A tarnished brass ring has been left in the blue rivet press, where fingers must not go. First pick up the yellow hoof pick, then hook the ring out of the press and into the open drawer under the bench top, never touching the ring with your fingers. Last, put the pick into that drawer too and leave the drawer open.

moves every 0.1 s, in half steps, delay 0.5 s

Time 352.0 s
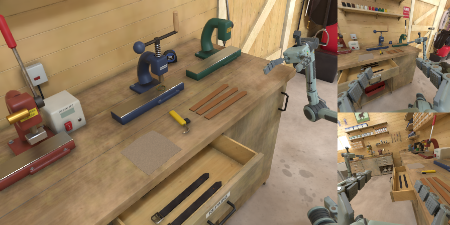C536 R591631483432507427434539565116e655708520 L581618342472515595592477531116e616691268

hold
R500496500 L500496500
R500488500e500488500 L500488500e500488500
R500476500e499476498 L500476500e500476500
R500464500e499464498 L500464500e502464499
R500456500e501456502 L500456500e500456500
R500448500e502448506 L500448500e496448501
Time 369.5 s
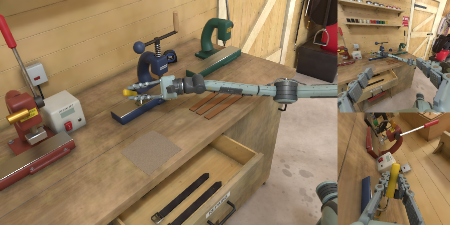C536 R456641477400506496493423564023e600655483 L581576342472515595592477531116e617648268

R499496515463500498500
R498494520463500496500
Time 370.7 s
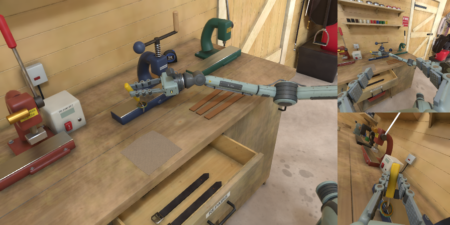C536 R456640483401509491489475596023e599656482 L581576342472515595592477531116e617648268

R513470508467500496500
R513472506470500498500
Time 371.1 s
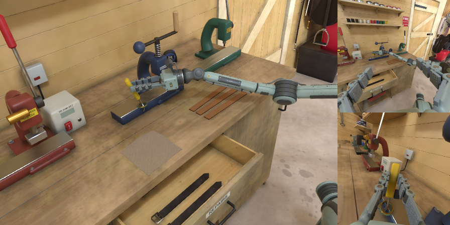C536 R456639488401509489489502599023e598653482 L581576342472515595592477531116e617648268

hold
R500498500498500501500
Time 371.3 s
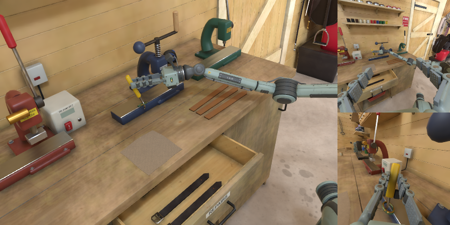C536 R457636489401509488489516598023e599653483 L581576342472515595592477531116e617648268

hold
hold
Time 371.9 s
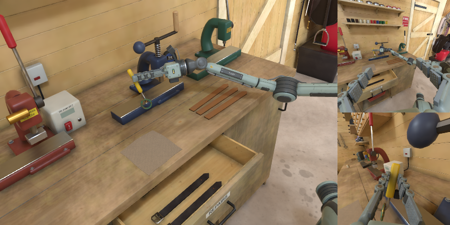C536 R459632490401508486490534593023e600652484 L581576342472515595592477531116e617648268

hold
hold
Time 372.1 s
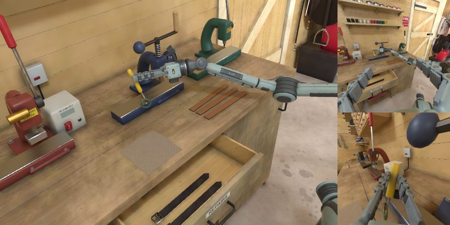C536 R459632490401508486490534593023e600652484 L581576342472515595592477531116e617648268

hold
R509500490501496496500
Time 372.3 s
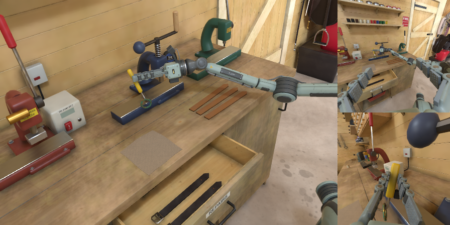C536 R459632490401508486490534593023e600652484 L581576342472515595592477531116e617648268

R520502478501492491500
R536504463501486485500e514514516
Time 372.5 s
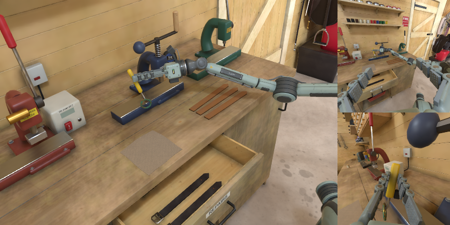C536 R459632490401508486490534593023e600652484 L581576342472515595592477531116e617648268

R550506447504480480500
R561508437505476477500
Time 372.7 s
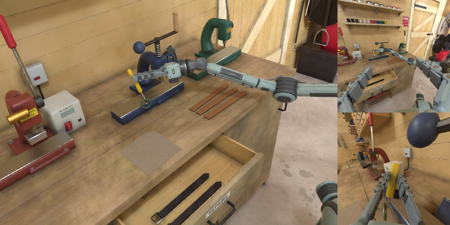C536 R459632490401508486490534593023e600652484 L581576342472515595592477531116e617648268

R566512432504476475500
R567512429504476475500
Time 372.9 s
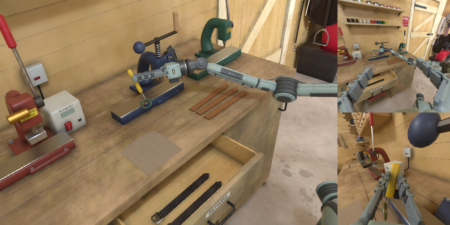C536 R460632489402509485489534593023e600653485 L581576342472515595592477531116e617648268

R569514428506476475500
R573514427507476477500
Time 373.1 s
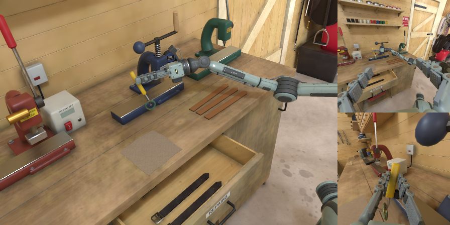C536 R462632486402513482487534593023e602654486 L581576342472515595592477531116e617648268

R573514429505478477500
R574516426506478479500
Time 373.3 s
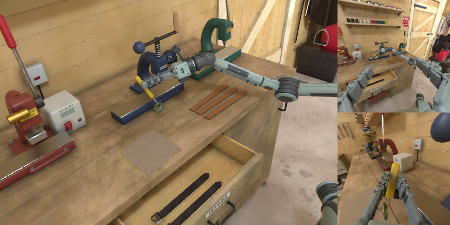C536 R468633480406521475483534593023e604656489 L581576342472515595592477531116e617648268

R577516428508478480500
R579516427511480484500
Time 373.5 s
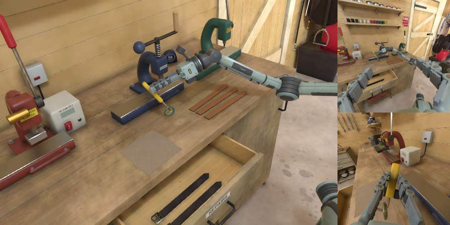C536 R478634471412532466477534591023e606656492 L581576342472515595592477530116e617648268

R577518428512482485500e505508503
R569530435511484488500
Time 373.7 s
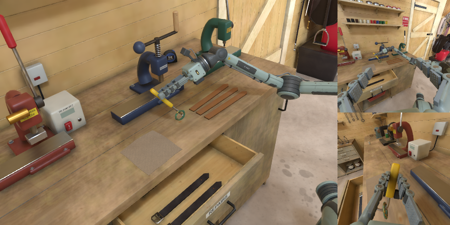C536 R485636463418541460473534590023e608656494 L581576342472515595592477530116e617648268

R558544440511484490500
R544564454513486494500
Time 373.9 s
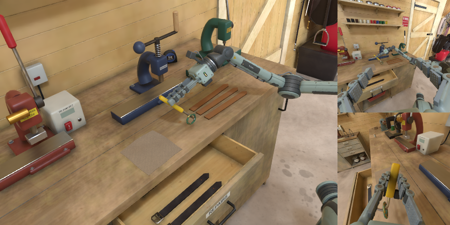C536 R493638455424547455469534589023e609657495 L581576342472515595592477530116e617648268

R530582463514490497500
R520594470513492500500
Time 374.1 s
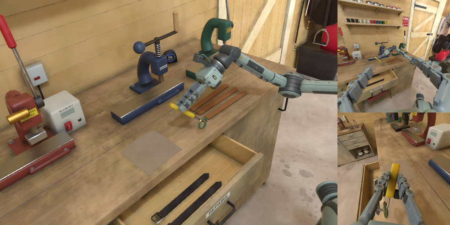C536 R502639447431554452464532588023e610657497 L581576342472515595592477530116e617648268

R513598477511492501500
R511594482511494501500
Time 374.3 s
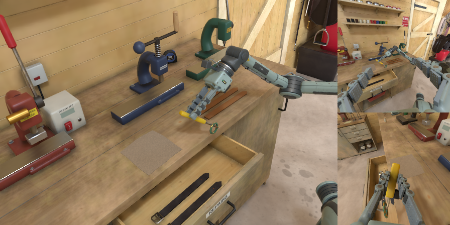C536 R510642440436559451461530587023e611659497 L581576342472515595592477530116e616648268

R508586487511496503500
R507578489512498504500
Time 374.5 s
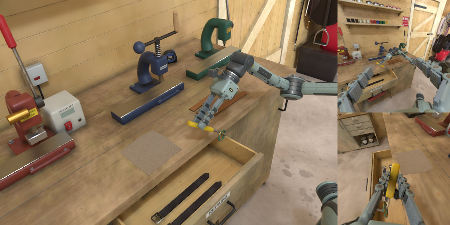C536 R515649435440563451457526586023e612661497 L581576342472515595592477530116e616648268

R506568492513500506500
R507550489518500511500
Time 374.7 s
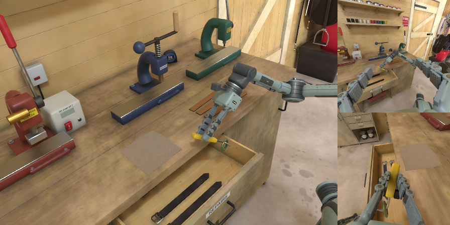C536 R517657432441565452455523586023e615665498 L581576342472515595592477531116e617648268

R508534487525500513500
R511522482528500516500
